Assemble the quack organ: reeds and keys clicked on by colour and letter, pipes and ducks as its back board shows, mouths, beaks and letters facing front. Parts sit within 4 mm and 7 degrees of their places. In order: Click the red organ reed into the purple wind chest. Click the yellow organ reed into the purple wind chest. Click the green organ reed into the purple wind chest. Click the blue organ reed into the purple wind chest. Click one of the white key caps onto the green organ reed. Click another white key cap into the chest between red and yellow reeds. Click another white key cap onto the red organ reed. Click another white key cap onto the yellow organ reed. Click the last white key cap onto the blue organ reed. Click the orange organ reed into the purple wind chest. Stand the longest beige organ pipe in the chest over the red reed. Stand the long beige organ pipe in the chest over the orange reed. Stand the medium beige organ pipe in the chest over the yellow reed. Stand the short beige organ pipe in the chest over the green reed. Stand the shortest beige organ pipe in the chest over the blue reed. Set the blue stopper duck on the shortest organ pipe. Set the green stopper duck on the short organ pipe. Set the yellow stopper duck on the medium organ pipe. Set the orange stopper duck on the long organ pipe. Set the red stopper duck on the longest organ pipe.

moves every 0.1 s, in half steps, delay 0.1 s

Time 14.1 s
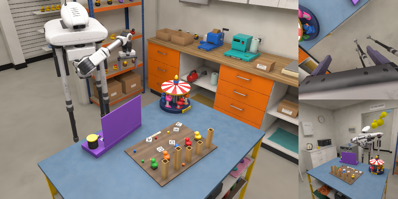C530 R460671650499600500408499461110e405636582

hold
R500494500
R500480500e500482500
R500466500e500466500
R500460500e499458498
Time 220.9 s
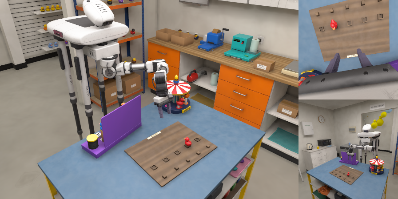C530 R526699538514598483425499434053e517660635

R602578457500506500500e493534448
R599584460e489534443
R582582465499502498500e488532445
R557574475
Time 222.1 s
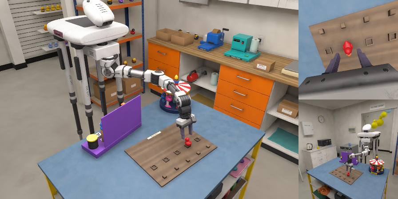C530 R556727525512598483422499438053e514674618

R508556491
R507564489
R508546491500500500477
R503526497
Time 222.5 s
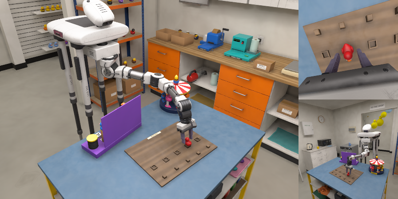C530 R557736524511598483422498438053e513678616

R502512499
hold
hold
hold
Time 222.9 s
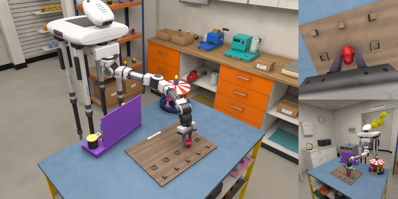C530 R557739523512598483422499438036e512680614

R500500500500500500494
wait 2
R500492500
R498478501
R496448501e504468507
R491420505e507452510
R475396516500498500500
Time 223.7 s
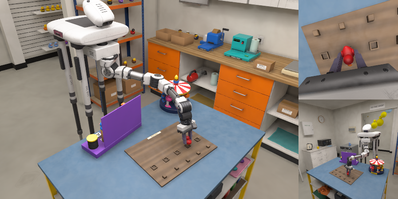C530 R557734523512598483422498438036e513677615

R459386525500496500500
R443386533500494500500
R431392541500494500500e511444553
R419404549502494501500
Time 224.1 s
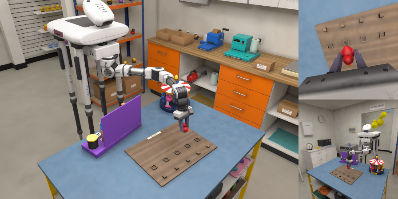C530 R550712528513598483423499436036e515667623

R410414554502494501500
R404422556501492502500e504462555
R401430559501492502500e501464554
R395436562501492502500e499466552
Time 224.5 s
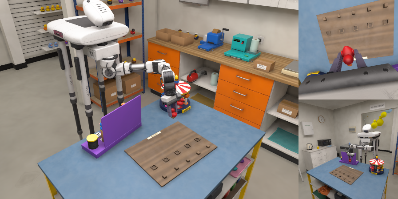C530 R532693539514598484426500432036e517657635

R391444563501492502500e497470545
R391450563501492502500e488444551
R390456566501492502500e483434555
R387462569501492502500e483444547
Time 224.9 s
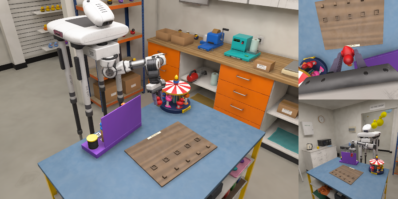C530 R510681552515598485430499428036e516649646

R384468567501492502500e487466535
R382478568501492502500e487472527
R384488567501494502500e488474522
R397504562501496502500e491480517
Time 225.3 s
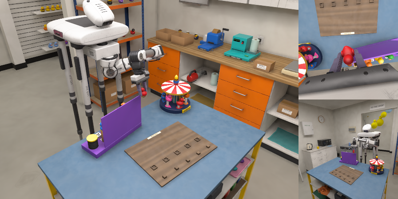C530 R487674566516598485435500424036e513640654

R417522550e495490510
R450548529501498504500
R479568513
R494576502
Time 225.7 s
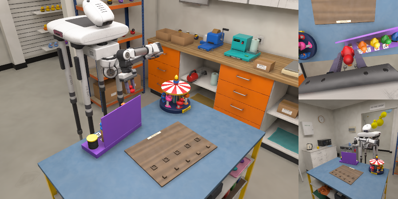C530 R470678577516598486436500423036e512637657

R498568501500500500500
R498546501
R500522500
R500506500
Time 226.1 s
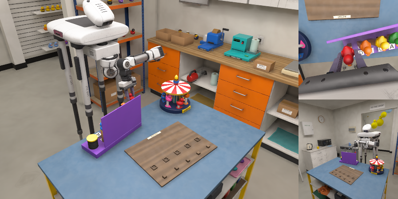C530 R470692577515598487437500423036e514643656

hold
R500500500
hold
R500502500
R500510500
R500518500
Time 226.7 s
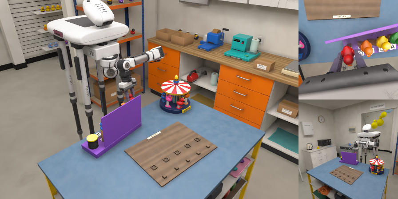C530 R470693577516598486437499423036e514644657

R500520500
R500520500e499498502
R498516501e499498502
R500510500e500502500
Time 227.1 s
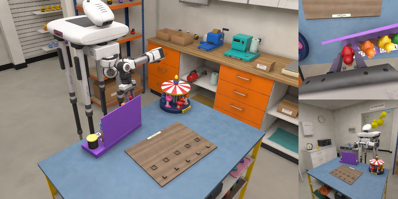C530 R470697577515598487437499423036e514645657

hold
hold
hold
R500500500
hold
hold
hold
R500500500500500500510
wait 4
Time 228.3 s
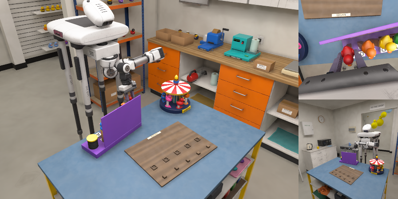C530 R469698577515598486437499423036e514645657

hold
hold
hold
R500498500
R500488500
